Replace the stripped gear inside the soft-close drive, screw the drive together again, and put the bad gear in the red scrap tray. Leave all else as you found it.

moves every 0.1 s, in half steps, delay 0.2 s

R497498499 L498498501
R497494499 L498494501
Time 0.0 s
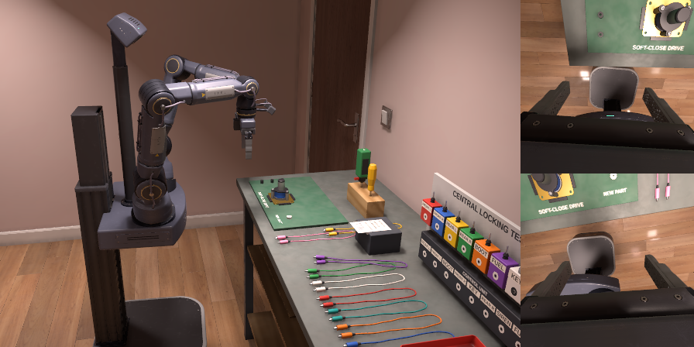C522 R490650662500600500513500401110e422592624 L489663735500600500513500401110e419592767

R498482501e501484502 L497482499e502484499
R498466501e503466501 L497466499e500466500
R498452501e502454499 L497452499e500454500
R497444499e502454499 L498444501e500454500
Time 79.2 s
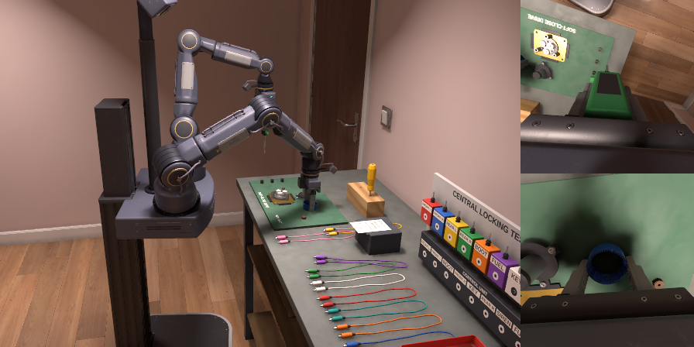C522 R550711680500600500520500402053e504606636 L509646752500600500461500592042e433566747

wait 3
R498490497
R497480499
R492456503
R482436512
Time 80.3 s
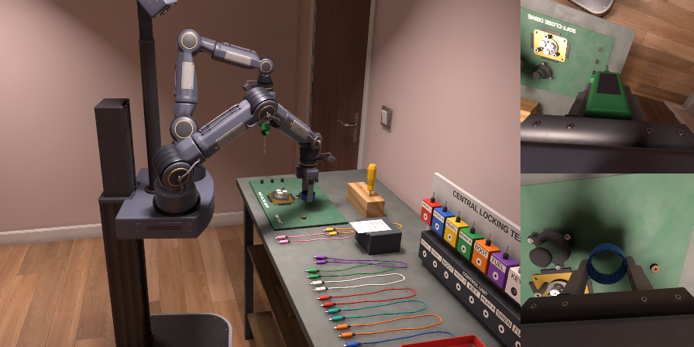C522 R545699685500600501520501402053e499597637 L509646752500600500461500592042e433566747

R416500569e473488546
R425504561500500500500e478494543
R448516541
R474526519
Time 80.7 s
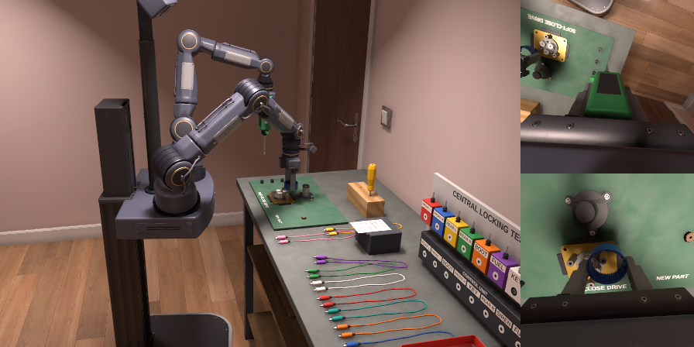C522 R531697698500600500520500402053e494594644 L509646752500600500461500592042e433566747

R492522505
R497514499
hold
hold
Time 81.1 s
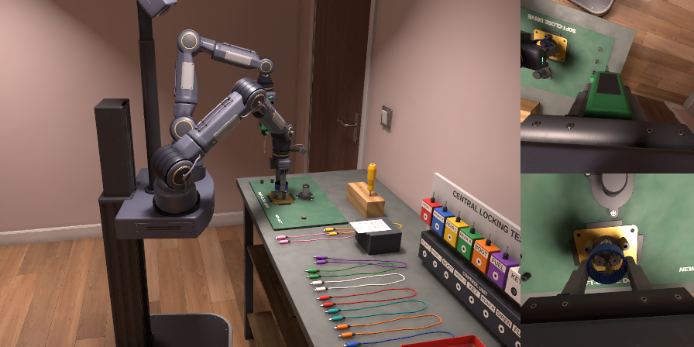C522 R524701704500600500520500402053e492595649 L509646752500600500461500592042e433566747

hold
hold
R497502499
R496506498
R496508498
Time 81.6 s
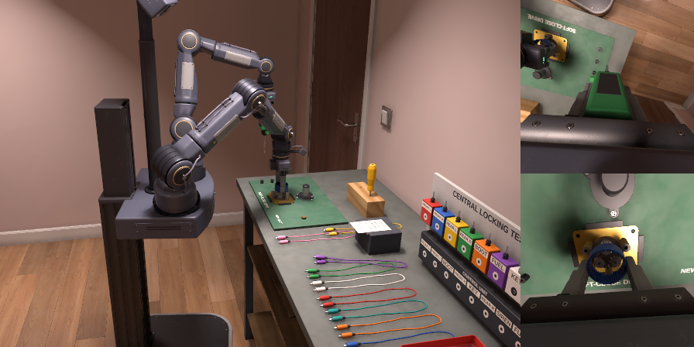C522 R524702704500600500520500402053e492595649 L509646752500600500461500592042e433566747

R498510497
R499510498
R499510498
R499510498
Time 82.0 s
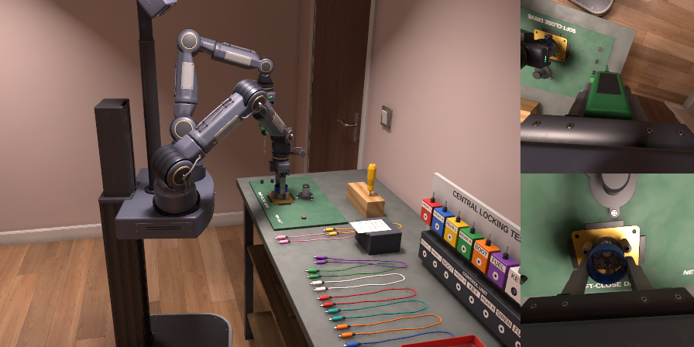C522 R523704704500600500520500402053e493596650 L509646752500600500461500592042e433566747

R498512497
R498512497
R499510498
R499508498
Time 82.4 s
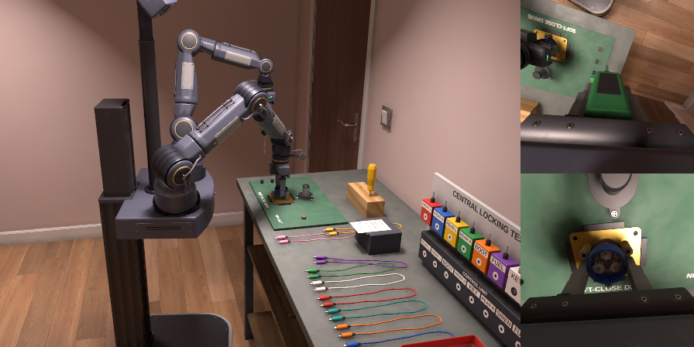C522 R523707704500600500520500402053e494598651 L509646752500600500461500592042e433566747

R499506498
R496504498500500500515
hold
hold
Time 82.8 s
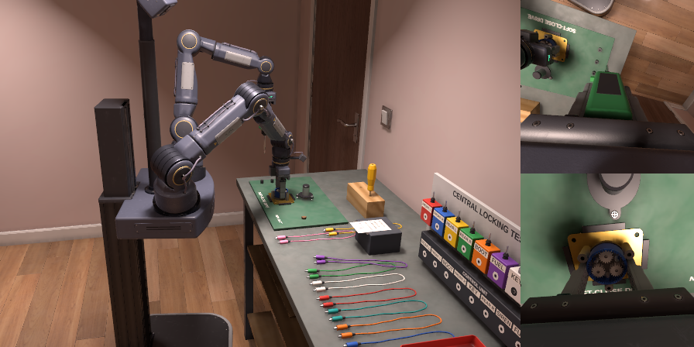C522 R524708704500600500520500402053e494599651 L509646752500600500461500592042e433566747

R499498498
hold
R499498498
hold
hold
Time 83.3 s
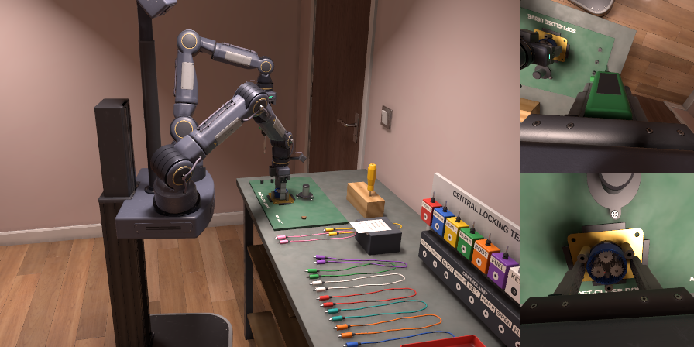C522 R523708704500600500520500402068e494599651 L509646752500600500461500592042e433566747

R499488498
R499478498
R497464499
R499456498500498500482
R513450498500482500500
R528454499500466500500
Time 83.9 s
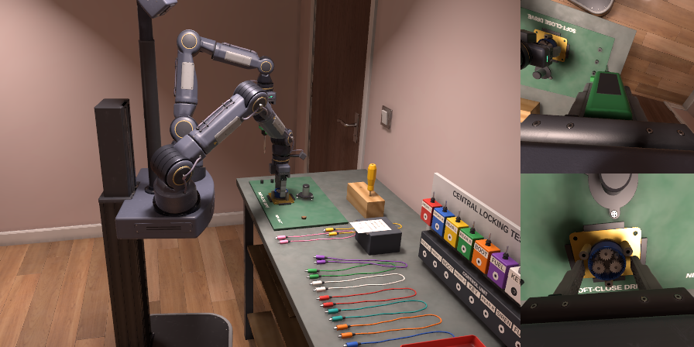C522 R523703704500600500520500402068e492596649 L509646752500600500461500592042e433566747

R542468499500452500500
R548486500500444500500
R549496499500440500500
R550494501502438499500
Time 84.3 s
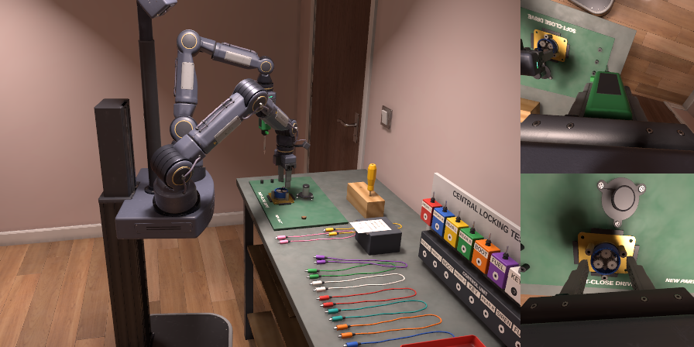C522 R529696704500600500539500408050e494596647 L509646752500600500461500592042e433566747

R550494501502438499500
R549496499499440498500
R545496499499444498500
R540496500500450500500
